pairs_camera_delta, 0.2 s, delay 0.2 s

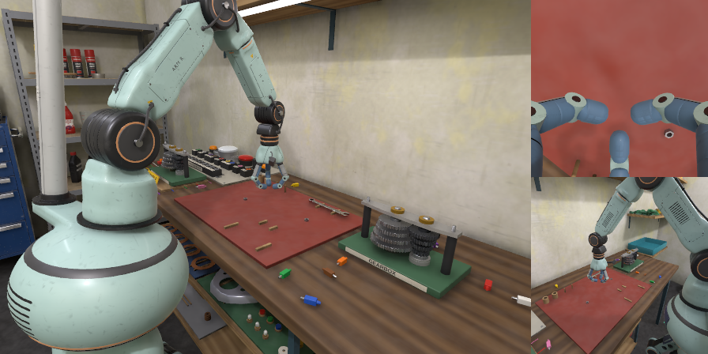R 13 36 1082, 0 95 30, -90 -13 41, 23, tips 0 -20 133, 17 10 132, -17 10 133. Base. Camera 1246, 1 -95 -30

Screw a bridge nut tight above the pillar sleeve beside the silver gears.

position x=-65 y=+10 z=+65 rotation rx=+0.5 ry=-11.9 rz=-3.5 grip=+1 thumb thumb_x=+0 thumb_y=+1 thumb_z=-1 index index_x=+0 index_y=+0 index_z=-1 middle middle_x=+1 middle_y=+0 middle_z=-1 | base forward=+0 left=+0 turn_left=+0.0
